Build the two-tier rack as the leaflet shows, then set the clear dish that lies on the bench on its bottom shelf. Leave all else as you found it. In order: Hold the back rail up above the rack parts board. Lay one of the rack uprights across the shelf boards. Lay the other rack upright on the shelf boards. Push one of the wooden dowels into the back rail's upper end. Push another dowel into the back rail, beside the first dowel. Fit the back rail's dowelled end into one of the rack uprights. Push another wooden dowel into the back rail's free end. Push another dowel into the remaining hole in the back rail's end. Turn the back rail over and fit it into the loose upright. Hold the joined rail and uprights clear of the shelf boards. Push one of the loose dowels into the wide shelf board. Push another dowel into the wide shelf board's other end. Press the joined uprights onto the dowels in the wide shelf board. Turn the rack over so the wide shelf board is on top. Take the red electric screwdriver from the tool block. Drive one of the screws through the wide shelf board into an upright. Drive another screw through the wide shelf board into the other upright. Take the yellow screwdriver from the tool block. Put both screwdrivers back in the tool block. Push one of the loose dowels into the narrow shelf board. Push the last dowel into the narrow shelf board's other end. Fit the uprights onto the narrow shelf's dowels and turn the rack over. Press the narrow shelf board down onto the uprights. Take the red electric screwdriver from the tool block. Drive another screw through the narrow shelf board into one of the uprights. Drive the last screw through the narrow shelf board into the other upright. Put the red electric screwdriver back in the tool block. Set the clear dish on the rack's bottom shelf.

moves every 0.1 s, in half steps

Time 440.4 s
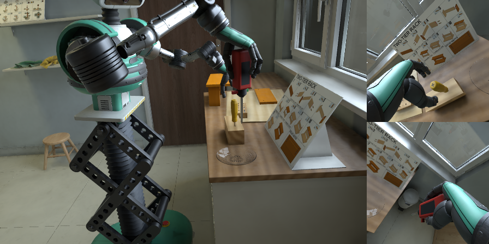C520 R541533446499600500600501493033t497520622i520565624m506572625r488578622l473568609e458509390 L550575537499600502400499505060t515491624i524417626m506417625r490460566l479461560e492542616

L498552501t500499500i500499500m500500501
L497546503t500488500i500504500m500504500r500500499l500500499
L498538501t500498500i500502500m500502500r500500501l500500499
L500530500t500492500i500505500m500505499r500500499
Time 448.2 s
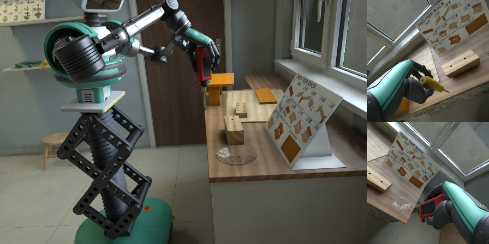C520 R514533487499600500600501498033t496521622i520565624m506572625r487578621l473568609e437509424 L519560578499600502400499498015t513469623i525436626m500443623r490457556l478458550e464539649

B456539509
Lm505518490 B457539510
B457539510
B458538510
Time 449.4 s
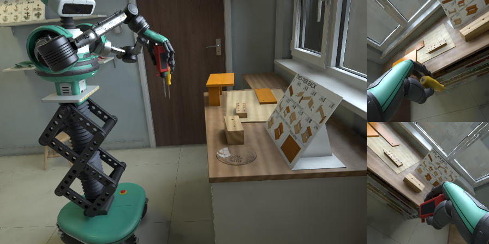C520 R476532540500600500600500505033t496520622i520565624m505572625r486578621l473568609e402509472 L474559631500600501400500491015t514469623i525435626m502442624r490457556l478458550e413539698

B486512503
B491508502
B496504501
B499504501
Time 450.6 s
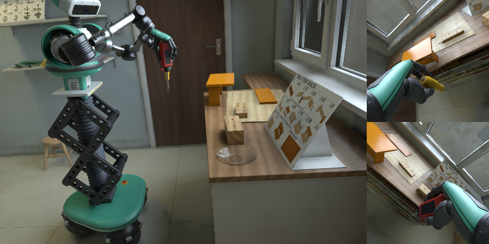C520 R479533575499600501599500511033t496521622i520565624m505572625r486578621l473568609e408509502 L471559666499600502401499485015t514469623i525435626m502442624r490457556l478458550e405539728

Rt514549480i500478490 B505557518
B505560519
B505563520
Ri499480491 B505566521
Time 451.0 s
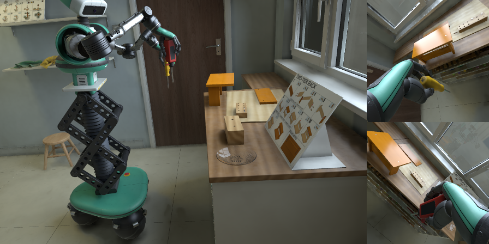C520 R483533608499600500599501517032t495521621i522564624m505572625r487578621l473568609e415509530 L470560699499600501402499479015t514469623i525435626m502442624r490457556l478458550e400539756

B506568521
B506568522
Ri498481492 B506568522
B505568522
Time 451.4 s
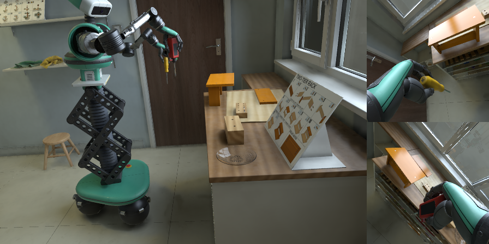C520 R485533646499600500597501524032t495521621i523563624m506572625r487578621l473568609e422509563 L466560735499600501404499473015t514469623i525435626m502442624r490457556l478458550e393539788

B505566521
B506564520
Rt516549480r501493500 B506561519
B505557518
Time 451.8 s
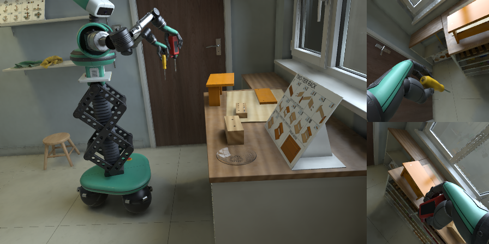C520 R484533680499600500596501529032t496521622i523563624m506572625r487578622l473568609e427509594 L460560768499600501405499468015t514469623i525435626m502442624r490457556l478458550e384539817

B504552517
B504548515
B504543513
B504536512
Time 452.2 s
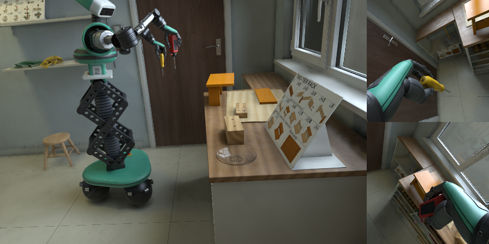C520 R482533705499600500594501533032t496520622i524563624m506572625r488578622l473568609e429509618 L454560792499600501407499464015t514469623i525435626m502442624r490457556l478458550e376539839

B503530510
B502523507
B501516505
B501509503
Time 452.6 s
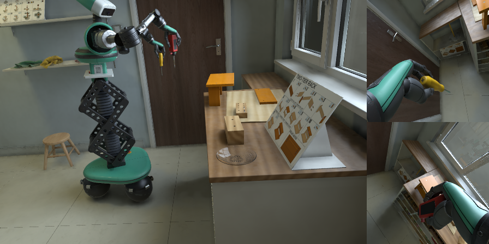C520 R481533717499600500594501535032t496520622i524563624m506572625r488578622l473568609e430509630 L452560803499600501408499462015t514469623i525435626m502442624r490457556l478458550e372539849

hold
hold
hold
hold
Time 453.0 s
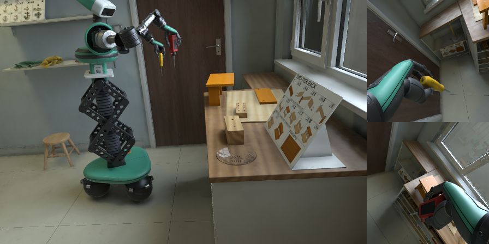C520 R481533717499600500594501535032t496520622i524563624m506572625r488578622l473568609e430509631 L452560803499600501408499462015t514469623i525435626m502442624r490457556l478458550e371539850

hold
R496526508503500500500 L503520497499504498500
R496558511506502501500 L511542491497508497500
R496582514508502501500 L516558487496510495500
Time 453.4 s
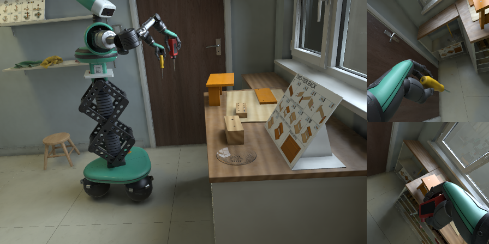C520 R481541719499600503594500535032t496520622i524563624m506572625r488578622l473568609e429511630 L453565802500600500406500465015t514469623i525436626m502442624r490457556l478458550e370541850

R494590518508502501500 L517564486495512494500
R492600519510504502500t516549480i497481492r501492499 L517574486494514492500
R491606520511504501500 L519576485494514492500t507457476m502518490
R491608520511504501500e494530499 L519578485494514492500
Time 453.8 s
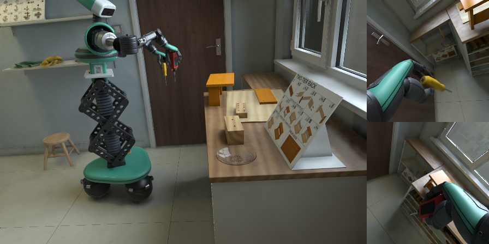C520 R479563723498599511595499532033t497520622i523564624m506572625r488578622l473568609e427519629 L458581798504600495403503474016t516469623i526436626m507441625r490457556l478458550e366545849

R493608521511504501500e497530503 L519578482494516492500m500517490
R493608521511504501500e500538510 L517578483494516492500m497513493
R492608522511502501500e500542510 L519578485494514492500m499515492
R492608522511502501500e501544514 L520580484494514492500i494535482m502517491
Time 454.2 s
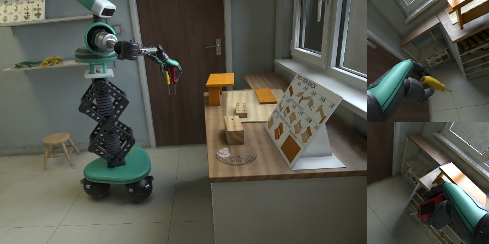C520 R478587728496598519595498530033t497520622i523564624m506572625r488578622l473568609e427526631 L462598794508599490401507485016t515469623i526436626m507441625r490457556l478458550e364551846

R493608521511504501500e499546518 L520578484494514492500m499516491
R493608521511504501500e499548521 L520578484494514492500m498515492
R492608519511504501500e497552525 L520576484494514492500
R492604519511504501500e496554527 L517576483494514492500
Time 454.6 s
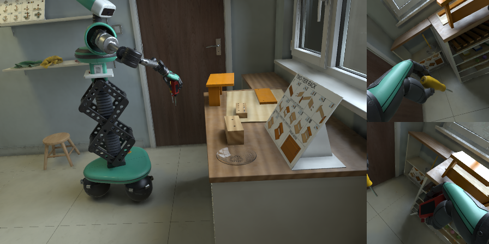C520 R476610733495596527596497528033t497520622i523564624m506572625r488578622l473568609e427537635 L467615791512598485401511495016t515469623i525435626m507441625r490457556l478458550e364556842

R492600519510504500500e494554528 L517570486494514492500
R494592518510504500500e493552529 L517564486495512494500
R495582517508504501500e490548529 L517558489495512494500
R496570514507502499500e489542527 L514552489496510495500
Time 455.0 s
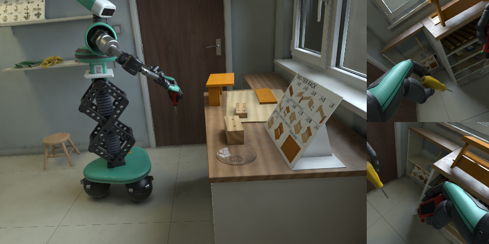C520 R475629737495594534597496525033t497520622i523564624m506572625r488578622l473568609e426547641 L470628788514597480401515504016t515469623i525435626m507441625r490457556l478458550e367560838

R496560511507502499500e489538524 L511544491496508495500
R498536507 L506524495
L502506499
hold
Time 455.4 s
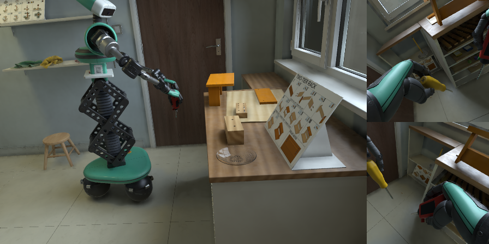C520 R475636738495593536597495525033t497520622i523564624m506572625r488578622l473568609e424553645 L472633787515597478402516506016t515469623i525435626m507441625r490457556l478458550e369562835

hold
hold
L500500500
R501498502 Lt507457476
hold
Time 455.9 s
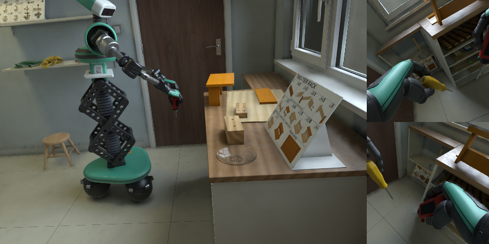C520 R475636738495593536597495525033t497520622i523564624m506572625r488578622l473568609e424553645 L472633787515597478402516506016t516469623i525435626m507441625r490457556l478458550e369562835

R501496502
hold
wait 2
R500500500 L500500500
R499506498e490516498 L500508500e499510498
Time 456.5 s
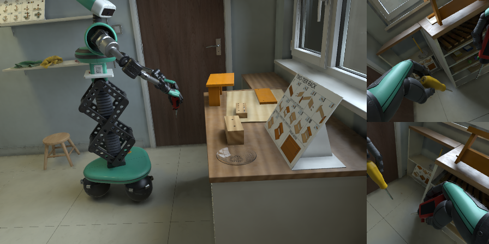C520 R475636738495593536597495525033t497520622i523564624m506572625r488578622l473568609e424553645 L472633787515597478402516506016t516469623i525435626m507441625r490457556l478458550e369562835

R499516498e483534495 L499518498e495526497
R496528498e485548494 L497528500e493540498
R500534500e488556494 L497534500e493548498
R500542500498500501500e486560496 L498544501e493554498
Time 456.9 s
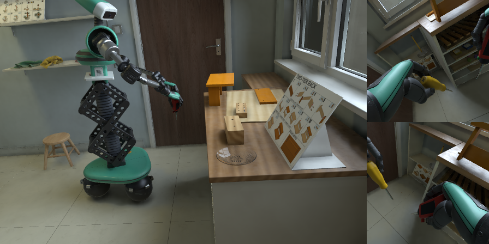C520 R475642738495593536597495525033t497520622i523564624m506572625r488578622l473568609e421562644 L471639787515597478402516506016t516469623i525435626m507441625r490457556l478458550e368569834

R500550500e486564498 L500550500e496558495
R499550498e489564499 L500552500e496558495
R499546498e490560498 L497548500500500500500e496556498
R498540501e493556495 L498542501e497552500
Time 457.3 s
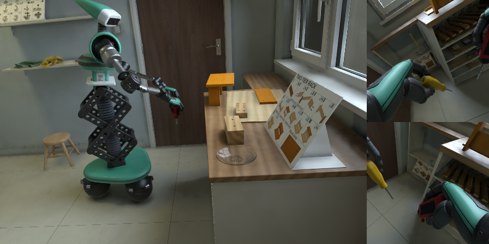C520 R475653738494593536597496525033t497520622i523564624m506572625r488578622l473568609e419576644 L471650787515597478402516506016t516469623i525435626m507441625r490457556l478458550e367581833

R498540501e495554497 L498542501e498552501
R497542500e495554497 L499542498498500501500e498552501
R500538500e496552495 L500540500e498552501
R500540500e496552495 L500540500e498552501
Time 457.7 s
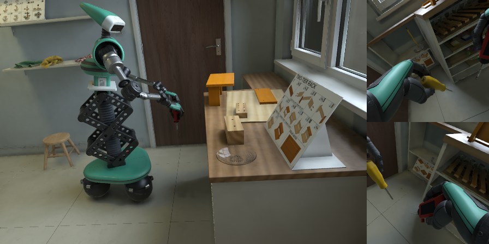C520 R474662738494593536597496525033t497520622i523564624m506572625r488578622l473568609e417587644 L471660787514596478401516506016t516469623i525435626m507441625r490457556l478458550e367592834

R499540498e497552497 L500540500e498552504
R497538500e498552494 L497540500e498552504
R500540500500500500500e497554497 L500542500e498554504
R500540500e499554496 L500542500e498554504
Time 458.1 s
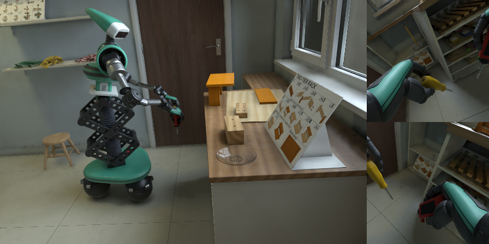C520 R474672738494593536597496525033t497520622i523564624m506572625r488578622l473568609e417599643 L471669787514596478401516506016t516469623i525435626m507441625r490457556l478458550e366604834

R500540500e497554497 L499542498e500556503
R500538500e497554497 L500540500e498554504
R497542500e497554497 L500542500e500554503
R500542500500500500500e497554497 L500542500e498556501
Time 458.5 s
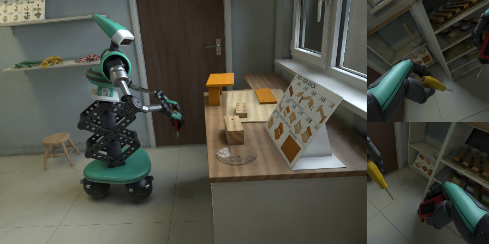C520 R474681738494593536597496525033t497520622i523564624m506572625r488578622l473568609e416610642 L471678787514596478401516506016t516469623i525435626m507441625r490457556l478458550e366615835

R500542500e496556498 L497542500e497556503
R498538501e496556495 L499540498e498556504
R500536500t517549480i497480491e498556494 L500538500e498556504
R502538499e496556495 L501538502e500558503
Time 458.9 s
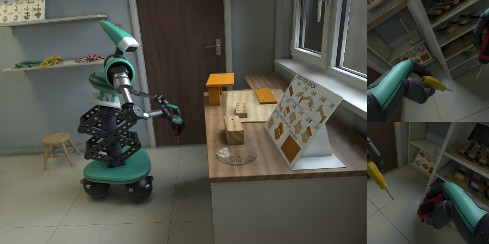C520 R474690738494593536597497525033t497520622i522564624m506572625r488578622l473568609e416622641 L471687786514596478401516506016t516469623i525435626m507441625r490457556l478458550e365627836

R500540500e495558497 L500542500e498558501
R500540500e493558498 L500540500e498558501
R500536500e493558498 L500538500e498558501
R500534500e492558499 L501534502502500499500e498558501
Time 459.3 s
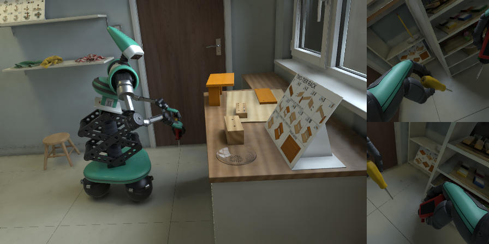C520 R474699738494593536597497525033t497520622i520565624m505572625r487578622l473568609e414635641 L471696787514596478401516506016t516469623i525435626m507441625r490457556l478458550e365640836

R501528502e493556498 L500530500e497556503
R501520502e493552498 L501520502e498552504
R501510502500500497500e488538502 L503510500e499536498
Re485520504 Le498518494
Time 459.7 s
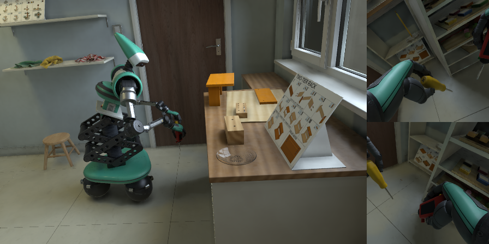C520 R475704738495593536597496525033t497520622i520565624m505572625r487578622l473568609e412646641 L471701787514597478401516506016t516469623i525435626m507441625r490457556l478458550e364650837

R500496500 L500496500500500497500
R499500498t515549480i500478491m500484494 L497502500
hold
hold
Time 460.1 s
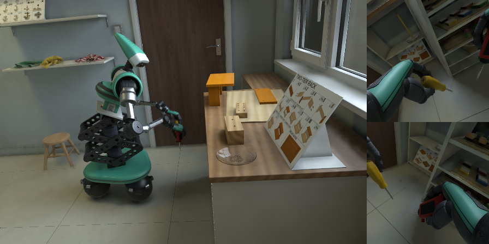C520 R475703738495593536597495525033t497520622i521565624m506572625r487578622l473568609e411646641 L472700787515596478402517506016t516469623i525435626m507441625r490457556l478458550e363651836

R498528501 L499528498
R498556504 L499556496501500502500
R499578506 L497578493
R502584506 L498586494503500500500
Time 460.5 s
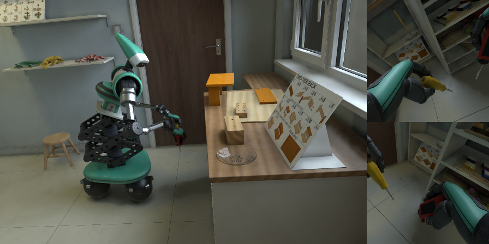C520 R475713739495593536597495525033t496520622i521564624m506572625r488578622l473568609e410649645 L472710786515597479402516506016t516469623i525435626m507441625r490457556l478458550e364653833

R499590508 L497592493
R498592507500500500500 L498592491502500499500
R499592506 L498592494503498497500
R499592506502500499500 L497592493504498499500
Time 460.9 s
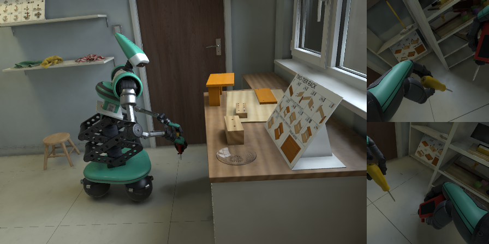C520 R475733741495593536597496525033t496520622i521564624m506572625r488578622l473568609e408655654 L472730785515597481402517506016t516469623i525435626m507441625r490457556l478458550e366657825

R501588507 L497588493
R499582506500500500500 L498582494t506457477i494535481m498514493
R499572506 L498574494503500500500
R498566504500500500500 L498566494
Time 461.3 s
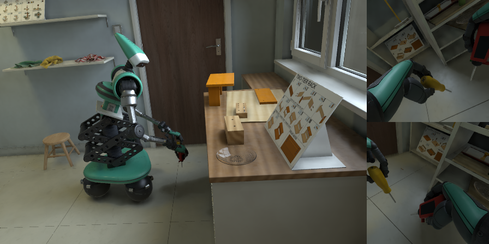C520 R476751742495593537597495525033t496520622i521564624m506572625r488578622l473568609e409660665 L471748784515597482402516506016t516469623i524435626m505441624r490457556l478458550e372661816

R501556504 L498556494m500514493
R500548503 L497550497
R500540503 L497542497
R498532501 L497532497503498500500
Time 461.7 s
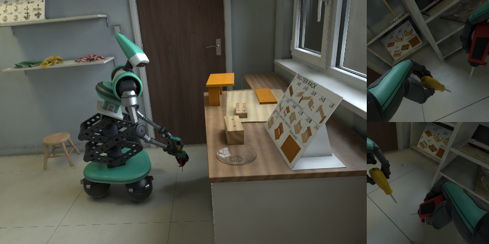C520 R476763743495592538597495525033t496520622i521564624m506572625r488578622l473568609e410662675 L471759783515597483402517506016t516469623i524435626m505442624r490457556l478458550e378662811

R500516503500500500500 L499518498
R500504500 L499506498500500500500
hold
hold
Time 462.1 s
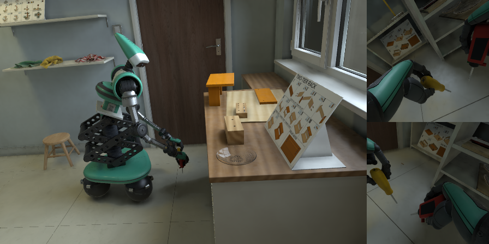C520 R476765744494592538597495525033t496520622i521564624m506572625r488578622l473568609e411663678 L471762782515597484402516506016t516469623i524435626m505442624r490457556l478458550e380662808

hold
B504504500
B510511500
B517519500
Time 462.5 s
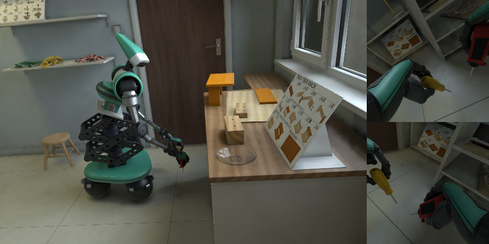C520 R477765746495592538597495525033t496520622i521564624m506572625r488578622l473568609e412663680 L472761785515597484402517506016t516469623i524435626m505442624r490457556l478458550e381662811

B524525500
B530531501
B534536501
B537539500
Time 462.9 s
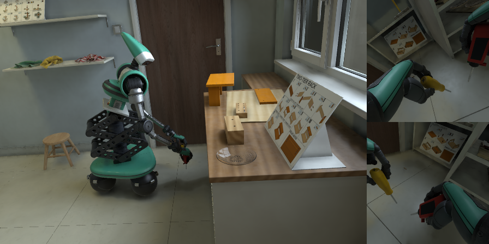C520 R485765762494592538597495526033t496520622i521564624m506572625r488578622l473568609e421663696 L480762801515597484401516506016t516469623i524435626m505442624r490457556l478458550e389662826

B539541500
B539542500
B537540501
B535537501
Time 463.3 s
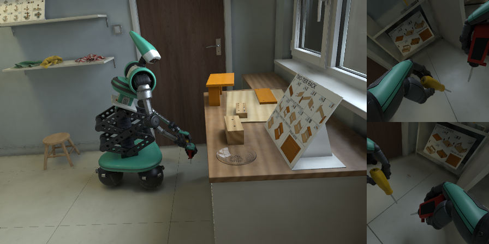C520 R496765783494592538597496526033t496520622i521564624m506572625r488578622l473568609e432663717 L491762822515597484401516505016t516469623i524435626m505442624r490457556l478458550e400662847

B531532500
Lt505457477 B525527500
B519520500
B512513500
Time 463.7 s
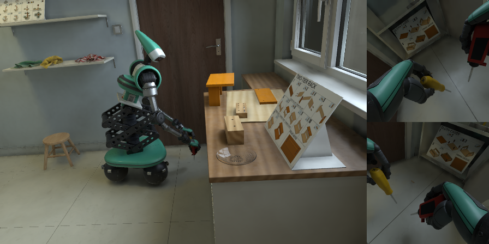C520 R503765797494593538597496526033t496520622i521564624m506572625r488578622l473568609e439663731 L499762836515597483401516505016t515469623i524435626m505442624r490457556l478458550e407662862

hold
B504502500
B510501500
B517502500
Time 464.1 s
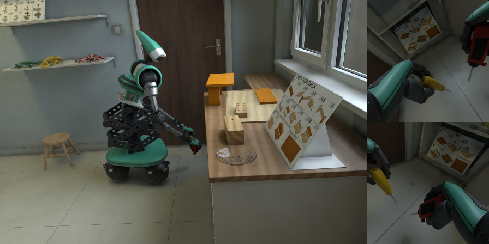C520 R506764800495592538597495526033t496520622i521564624m506572625r488578622l473568609e442663734 L501761838516597484402517505016t515469623i524435626m505442624r490457556l478458550e410662864

B523503501
B527504501
Rt514549480r500492498 B532505500
B536505500
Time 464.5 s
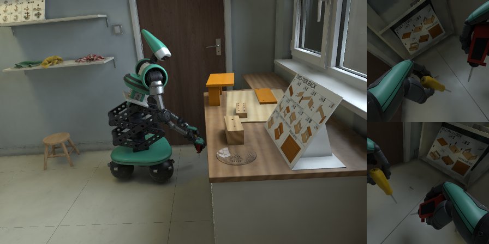C520 R516765805494592538596495526033t496520622i521564624m506572625r487578622l473568609e452663739 L511761843515597484402516505016t515469623i524435626m505442624r490457556l478458550e420662869

B538506500
B539506500
B540506500
B539506501
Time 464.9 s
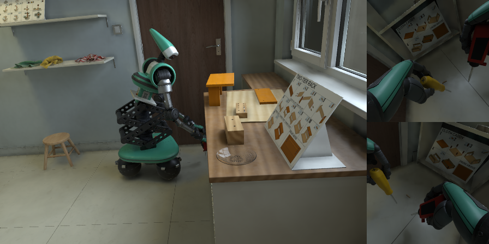C520 R531765812494592538596495526032t495521621i521564624m506572625r487578621l473568609e467663746 L527762850515597484401516505016t515469623i524435626m505442624r490457556l478458550e435662876

B537506501
B533505500
B529504500
B524503500
